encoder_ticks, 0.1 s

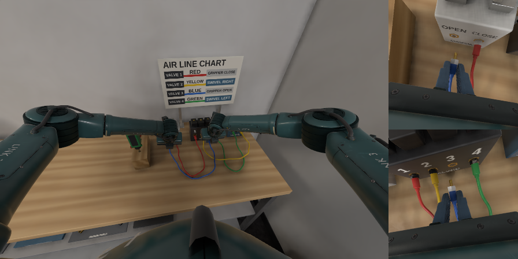R joints 86 14 -113 69 -108 49 -124, 616 -50 62, 43 9 -90, 21 -98 0, 14. L joints 85 26 -111 85 -123 67 -97, 572 159 60, 42 20 -89, 21 -97 -12, 14. Torso joints 505. Base. Camera 114 5 562, 76 4 -65, 5 -100 0
3023,2203,761,2834,814,2603,638,14,3012,2344,782,3021,648,2814,950,14,505,0,0,2048

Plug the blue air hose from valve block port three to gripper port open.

3021,2200,762,2825,819,2603,631,0,3012,2345,783,3016,650,2812,946,0,505,0,0,2048
